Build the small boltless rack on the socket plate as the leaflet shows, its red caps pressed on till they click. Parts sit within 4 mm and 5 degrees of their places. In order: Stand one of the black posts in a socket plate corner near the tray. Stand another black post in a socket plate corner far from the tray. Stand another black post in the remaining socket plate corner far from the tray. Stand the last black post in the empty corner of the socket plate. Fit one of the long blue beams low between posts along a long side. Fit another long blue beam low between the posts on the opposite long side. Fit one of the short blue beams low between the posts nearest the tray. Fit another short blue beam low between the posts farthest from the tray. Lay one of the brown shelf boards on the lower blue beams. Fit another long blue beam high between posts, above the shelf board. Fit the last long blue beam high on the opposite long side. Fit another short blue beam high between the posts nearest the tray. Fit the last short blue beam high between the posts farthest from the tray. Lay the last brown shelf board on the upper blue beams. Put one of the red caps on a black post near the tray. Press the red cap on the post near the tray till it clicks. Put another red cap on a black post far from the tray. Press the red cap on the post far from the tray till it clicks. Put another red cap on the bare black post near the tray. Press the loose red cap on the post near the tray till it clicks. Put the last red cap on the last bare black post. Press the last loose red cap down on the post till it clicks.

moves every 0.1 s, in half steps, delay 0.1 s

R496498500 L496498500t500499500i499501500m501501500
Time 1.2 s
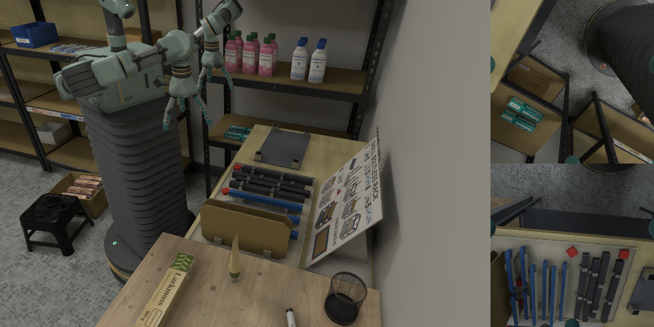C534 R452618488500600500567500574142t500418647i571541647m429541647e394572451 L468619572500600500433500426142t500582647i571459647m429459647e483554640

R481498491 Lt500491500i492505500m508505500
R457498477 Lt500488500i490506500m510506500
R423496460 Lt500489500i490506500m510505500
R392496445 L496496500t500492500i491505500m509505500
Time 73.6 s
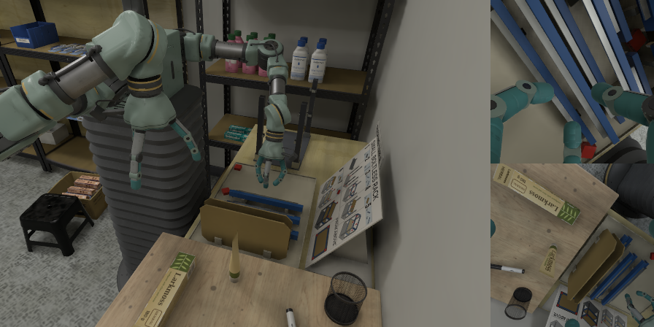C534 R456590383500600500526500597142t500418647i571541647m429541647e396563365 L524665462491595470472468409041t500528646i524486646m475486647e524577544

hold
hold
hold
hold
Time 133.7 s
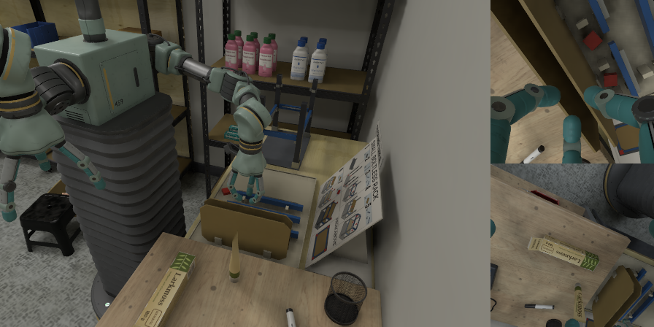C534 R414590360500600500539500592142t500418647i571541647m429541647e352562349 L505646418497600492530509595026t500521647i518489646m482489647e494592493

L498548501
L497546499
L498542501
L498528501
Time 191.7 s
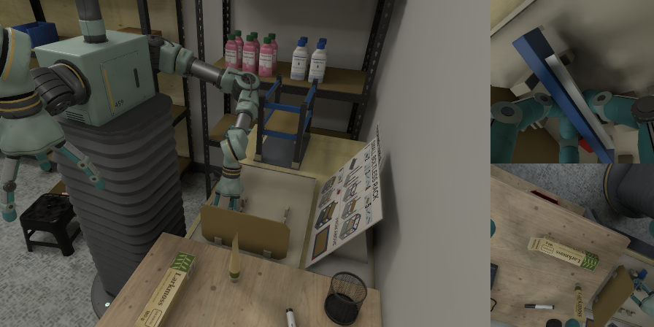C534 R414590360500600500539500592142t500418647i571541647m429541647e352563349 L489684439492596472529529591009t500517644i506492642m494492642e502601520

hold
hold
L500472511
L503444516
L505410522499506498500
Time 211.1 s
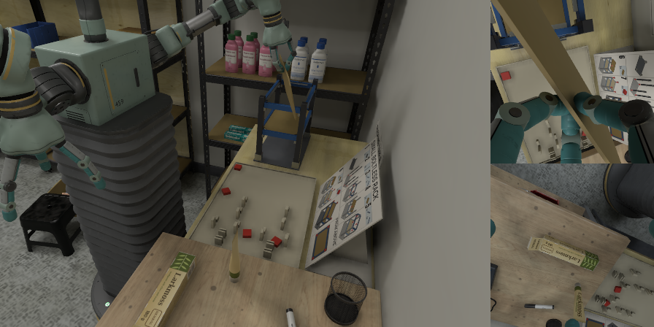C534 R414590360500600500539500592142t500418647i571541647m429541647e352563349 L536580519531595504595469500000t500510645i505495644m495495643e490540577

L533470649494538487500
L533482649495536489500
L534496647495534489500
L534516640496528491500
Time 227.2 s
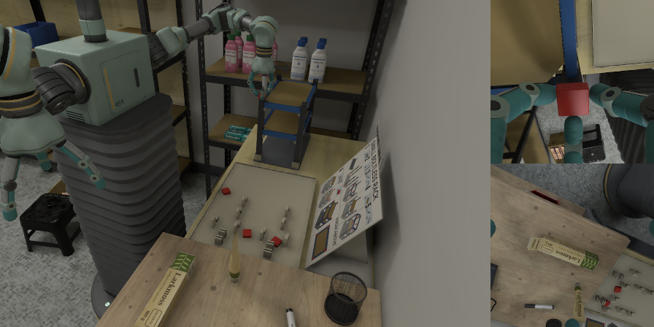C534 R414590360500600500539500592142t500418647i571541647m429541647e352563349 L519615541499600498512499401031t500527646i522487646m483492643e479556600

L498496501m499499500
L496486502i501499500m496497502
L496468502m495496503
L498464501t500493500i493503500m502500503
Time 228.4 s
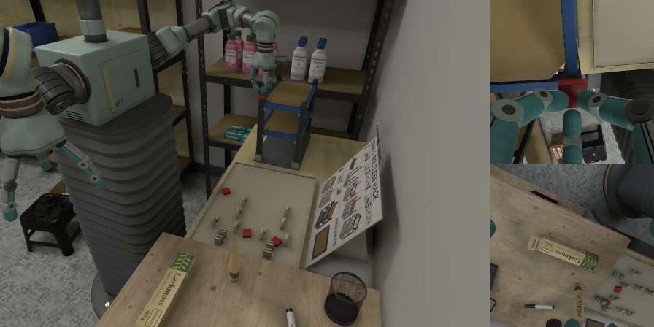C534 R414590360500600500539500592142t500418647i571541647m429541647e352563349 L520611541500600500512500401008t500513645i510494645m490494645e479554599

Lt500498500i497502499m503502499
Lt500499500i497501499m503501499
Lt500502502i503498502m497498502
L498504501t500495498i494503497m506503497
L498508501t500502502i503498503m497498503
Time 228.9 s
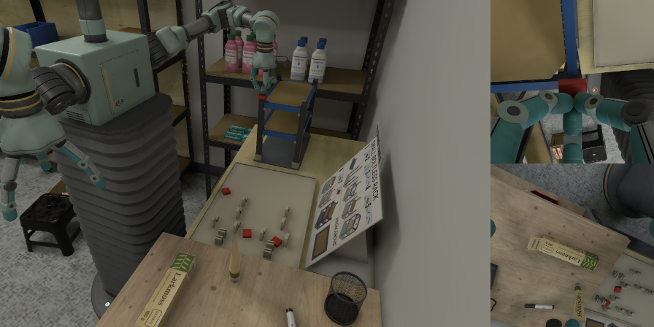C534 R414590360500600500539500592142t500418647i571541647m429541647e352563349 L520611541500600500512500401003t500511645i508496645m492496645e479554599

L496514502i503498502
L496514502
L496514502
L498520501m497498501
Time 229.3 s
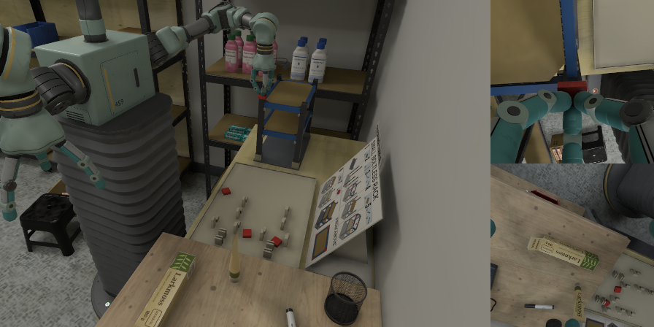C534 R413590360500600500539500592142t500418647i571541647m429541647e352563349 L520612541501600500512499401004t500510646i509495646m492495646e479554599

L499524503t500502501i503499501
L500526504t500503502i503499502
L498526505i503499502m496499502
L499528507t500504503i504499503
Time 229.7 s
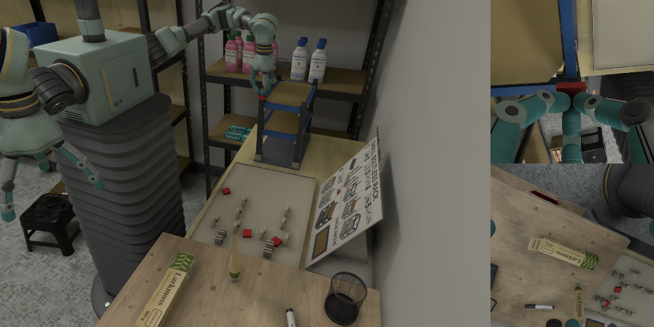C534 R413590360500600500539500592142t500418647i571541647m429541647e352563349 L520613540502600499512499401004t500509645i509494645m491494645e480555599

Lt500505503m496499503
L499530507t500506503m495499503
Li505499503
Lt500507503
Li506499504m494498504
Lt500508504
Li507499504m493498504
L497528508t500512504i511496504m489495504
L497504508t500522503i520491503m480490503
L495478504t500519503i515494504m485493504
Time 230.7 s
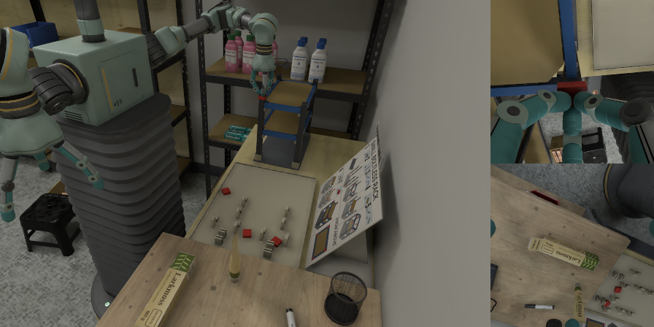C534 R413590360500600500539500592142t500418647i571541647m429541647e352563349 L520613540501600499512499401004t500511645i509495645m491495645e480555599

L486468478495506504500t500523503i521489503m479489503
L468470442490514507500t500511499i517490500m490494499
L447504410482524508500t500502498i505495498m497497498
L437544392480530509500t500497498i498499498
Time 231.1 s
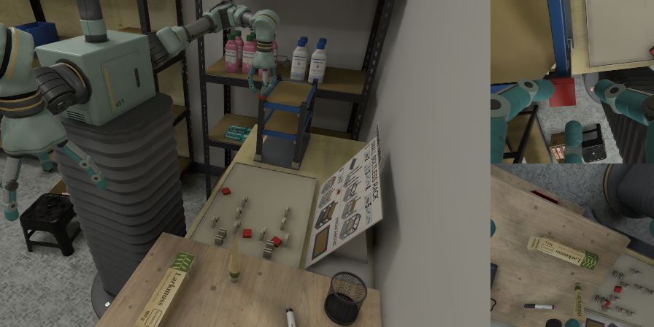C534 R414590361499600500539500592142t500418647i571541647m429541647e352563349 L517609535498600496507496400052t500534648i531484648m471485648e482553596

L437578388479534507500t500496499m503500499
L440594389482536504500e549530448
L443604396485536500500i498501500
L443608401488536499500
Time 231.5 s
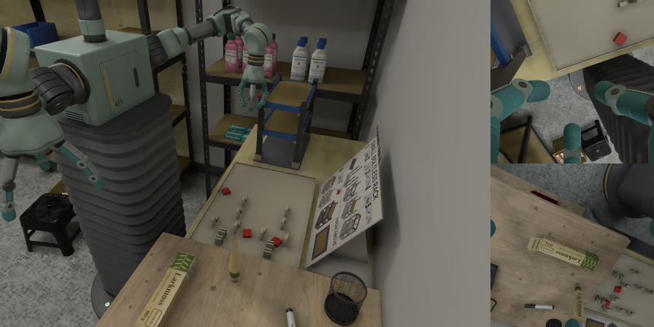C534 R413590360500600500539500592142t500418647i571541647m429541647e352563349 L506622514492599486487485402045t500531646i527484647m474484646e490558588

L443614405494538496500
L443618407497542493500
L446622412501544488500
L448626418505546487500
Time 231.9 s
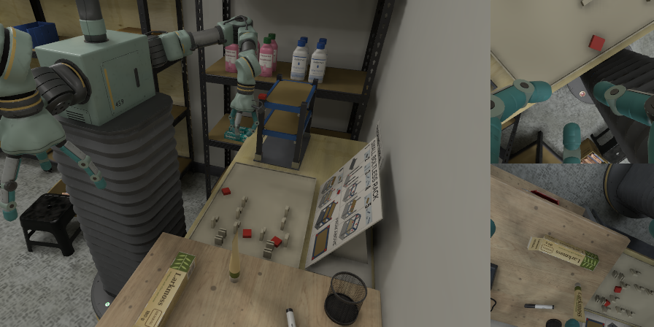C534 R414590360500600500539500592142t500418647i571541647m429541647e352563349 L497643497491599485463483409045t500531646i526485647m474484646e500567571

L452628425511548486500
L457626432513548485500
L467610449513544485500
L476588467512538488500
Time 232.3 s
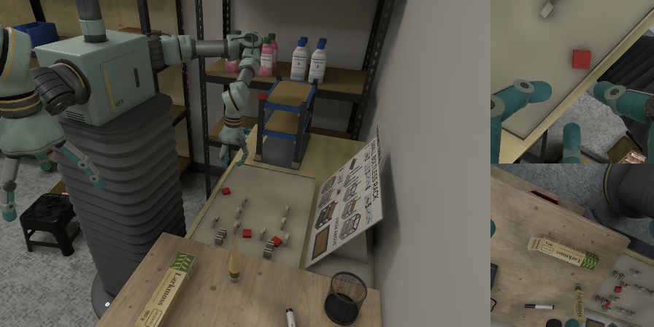C534 R414590360500600500539500592142t500418647i571541647m429541647e352563349 L489666484496600494437493423044t500531646i526485647m474484646e507579546

L487552486508524492500
L495524498505512496500
hold
L500498504
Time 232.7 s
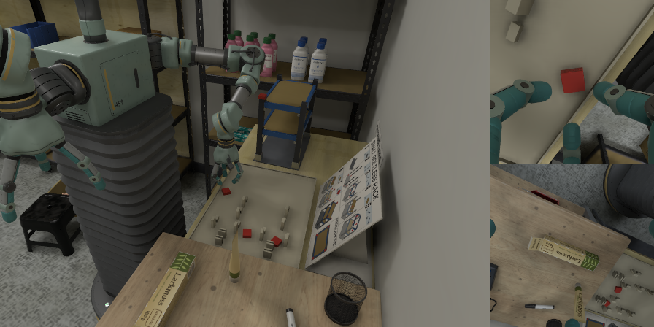C534 R414590360500600500539500592142t500418647i571541647m429541647e352563349 L487676480500600500426500432044t500531646i526485647m474484646e507582538

hold
L498498501
L497514499498500501500
L499532498
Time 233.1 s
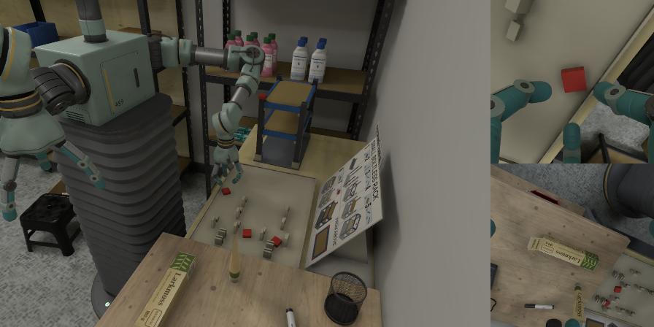C534 R414590360500600500539500592142t500418647i571541647m429541647e352563349 L487676481501600500426500432044t500531646i526485647m474484646e507583538

L498546501
L499548503e496532486
L497546503
L499542503
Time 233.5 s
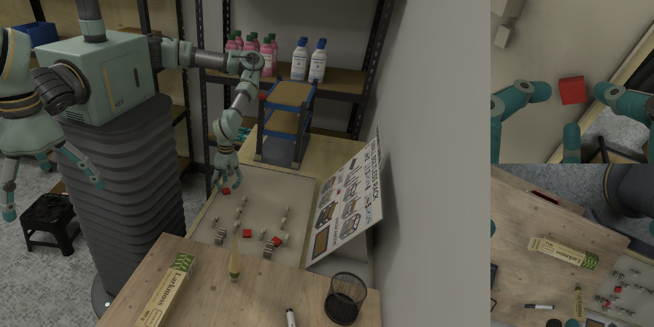C534 R414590360500600500539500592142t500418647i571541647m429541647e352563349 L487684480500600499426500432044t500531646i526485647m474484646e506588537

L498528501
hold
hold
Lt500497500i497502500m502502500
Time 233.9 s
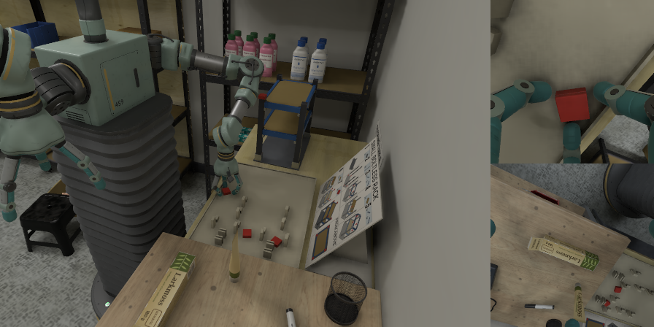C534 R414590360500600500539500592142t500418647i571541647m429541647e352563349 L487689480500600499426500432044t500531646i526485647m474484646e506591536

Lt500489500i490506500m509506500
Lt500489500i490506500m510506500
Lt500499500i497502499m502501500
Lt500497498i494504496m506503497
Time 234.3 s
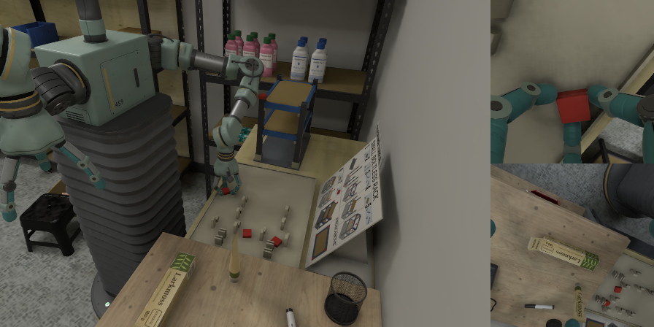C534 R414590360500600500539500592142t500418647i571541647m429541647e352563349 L487689480500600499426500432031t500523647i521488648m479488647e506591536

Lt500493496i489506494m510506495
Lt500491496m511506495
Lt500492497m510505496
L499498503i490506496
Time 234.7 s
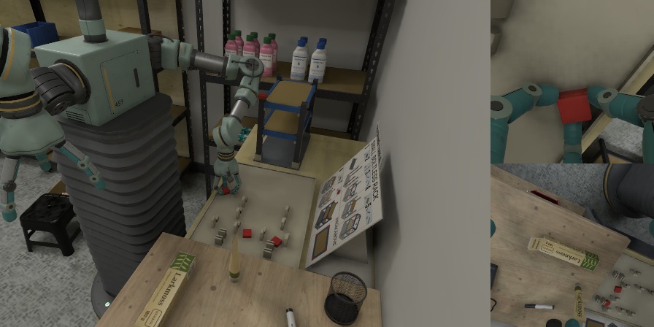C534 R414590360500600500539500592142t500418647i571541647m429541647e352563349 L487689480500600499426500432030t500523646i520488646m480489646e506591536

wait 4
L500498504
hold
hold
hold
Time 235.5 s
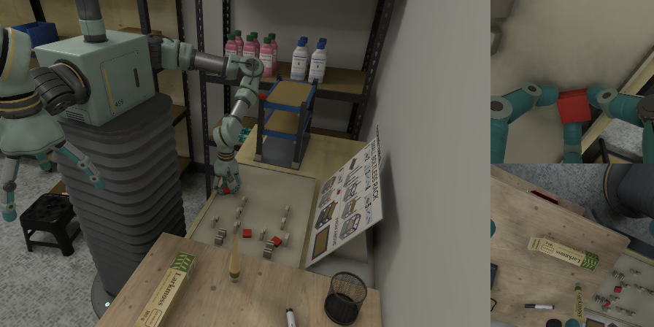C534 R414590360500600500539500592142t500418647i571541647m429541647e352563349 L487689480500600499426500432030t500523646i520488646m480489646e506591536

L499470503
L499440503
L502404504500496500500i490507496
L503386507503490501500
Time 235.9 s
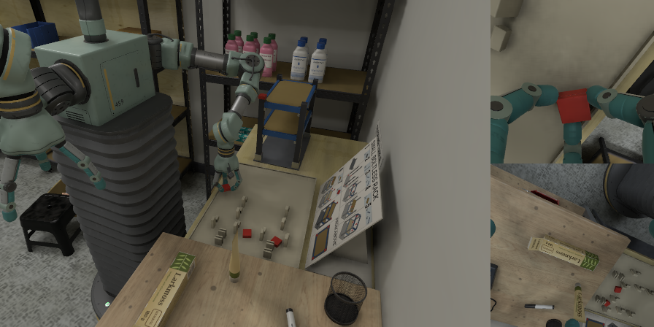C534 R414590360500600500539500592142t500418647i571541647m429541647e352563349 L487681480500600499427500432030t500523646i520488646m480489646e507585538

L515368515506482499500
L527358525508474499500
L539356539508470499500
L549362551508468499500
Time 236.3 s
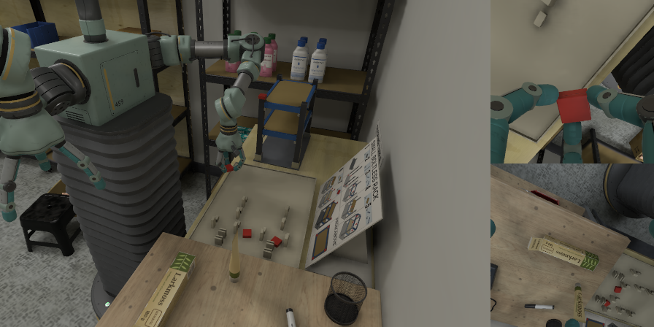C534 R414590360500600500539500592142t500418647i571541647m429541647e352563349 L490660483501600502435502424030t500523646i520489646m480489646e507572542

L556370563510468498500
L561376574510466498500
L563386584511466500500
L565394594511466500500
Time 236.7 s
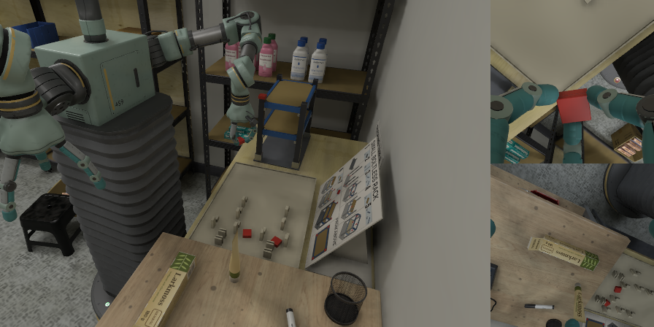C534 R414590360500600500539500592142t500418647i571541647m429541647e352563349 L501637494501600508452507413030t500523646i520489646m480489646e503556554

L565404602511470500500
L566412611511472500500
L565422618511472500500
L566430624511474500500
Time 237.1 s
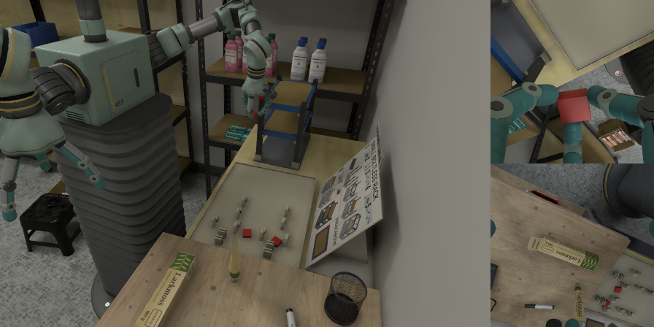C534 R414590360500600500539500592142t500418647i571541647m429541647e352563349 L514618515498599514471513405030t500523646i520489646m480489646e494544573

L564440629509476500500e463490565
L562448635509478500500e467504563
L559456638509480500500e471518559
L556464641509482500500e473520553
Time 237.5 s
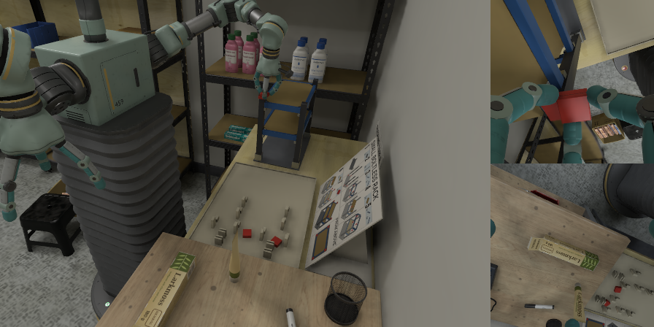C534 R414590360500600500539500592142t500418647i571541647m429541647e352563349 L524609535496598518484517403030t500523646i520489646m480489646e488543582

L553472645509486500500i490508495e477526547
L551478646507486501500e478522540
L548488647507488501500e482526534
L544494649507488501500e487520525
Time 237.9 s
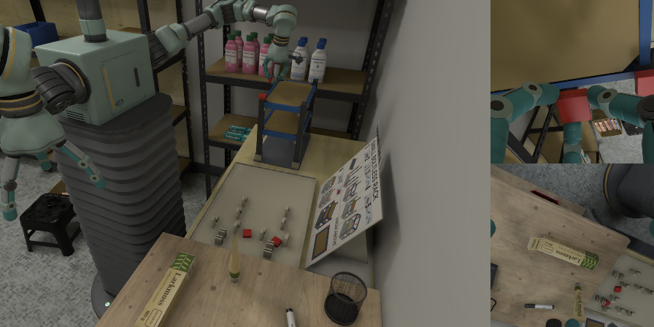C534 R414590360500600500539500592142t500418647i571541647m429541647e352563349 L534604564492597521494521402030t500523646i521490646m481489646e482548594

L540502651509490500500e492524521
L538508650507492501500e498524514
L534518647507492501500
L531524639507494501500
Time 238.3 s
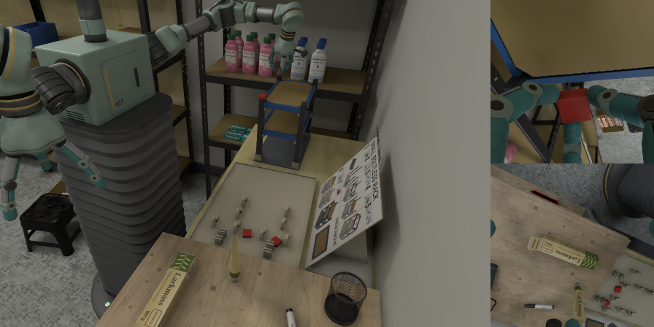C534 R414590360500600500539500592142t500418647i571541647m429541647e352563349 L541605588490597523499523403030t500523646i521490646m481489646e480551597

L522530615507496501500e514528496
L515532583505498502500e513532494
L507522545
L501510517
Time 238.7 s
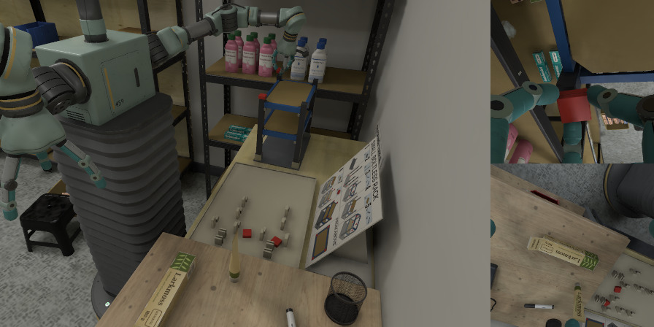C534 R414590361500600500539500592142t500418647i571541647m429541647e352563349 L545612608487596526501526404030t500523646i521490646m481489646e482557598

hold
L496496500501500497500
L496496500i489506495
hold
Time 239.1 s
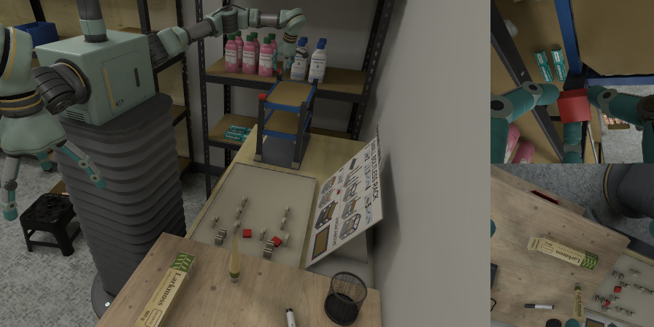C534 R414590360500600500539500592142t500418647i571541647m429541647e352563349 L545612608488596526502527404030t500523646i521489646m481489646e481558598

hold
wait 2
L497496497
hold
L497496497
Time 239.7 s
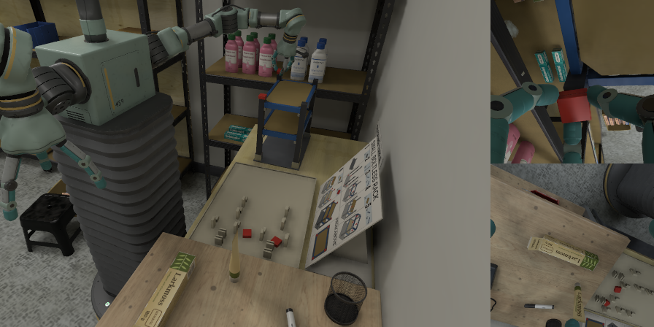C534 R414590361500600500539500592142t500418647i571541647m429541647e352563349 L545612608488596526501527404030t500523646i520489646m481489646e481558598

hold
hold
L499502498503498503500
L500506496509498505500
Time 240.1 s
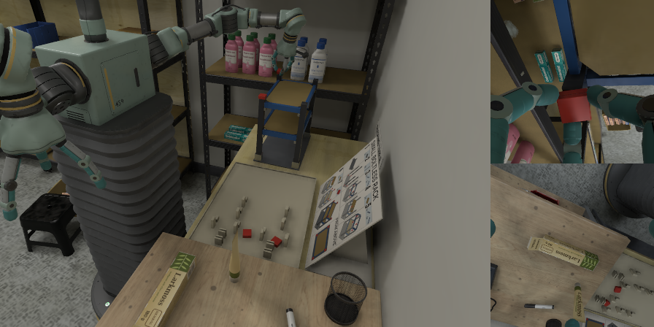C534 R414590361500600500539500592142t500418647i571541647m429541647e352563349 L545612608488596527502527404030t500523646i520489646m481489646e482558598

L500508496509500505500
L497506499
L494504507501500502500
L490500511
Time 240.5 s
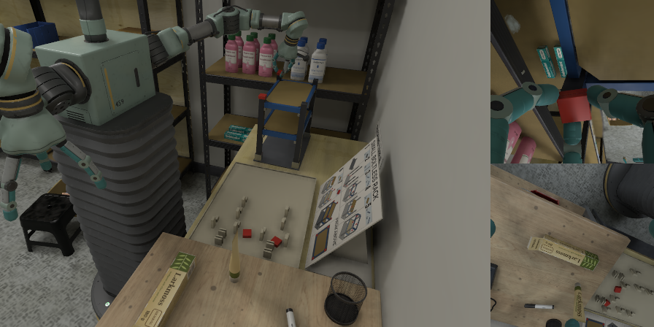C534 R414590360500600500539500592142t500418647i571541647m429541647e352563349 L545614608485594530501531405030t500523646i520489646m481489646e483558596

L490500513497500499500
L491498510491500495500
L492500512483500490500
L492500512472500486500
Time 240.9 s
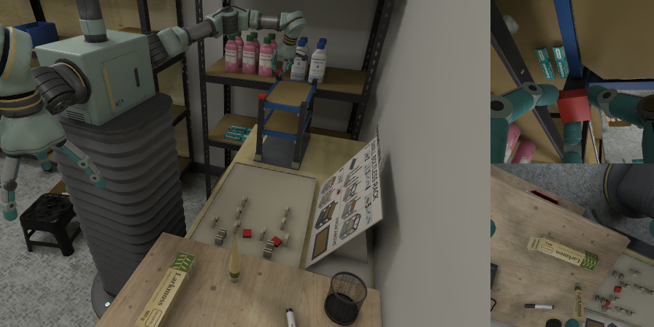C534 R414590360500600500539500592142t500418647i571541647m429541647e352563349 L545614609487596526502526404030t500523646i520489646m480489646e481559599

L490502513467500484500t501493497m508505496
L492502512466500482500
L494504507475500487500
L496504502486500493500
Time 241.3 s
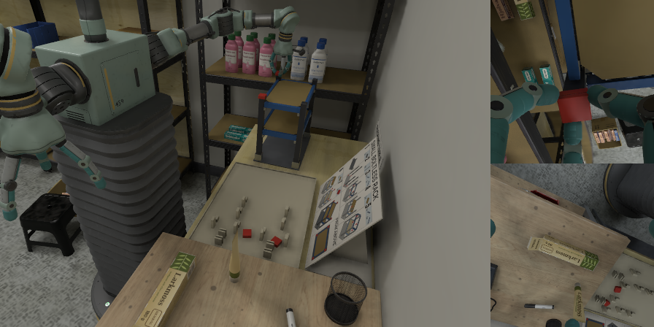C534 R414590361500600500539500592142t500418647i571541647m429541647e352563349 L544615611497600507503507400030t500524646i520489646m481490646e475563605

L499502494495500498500
L501498488
L502498490
hold
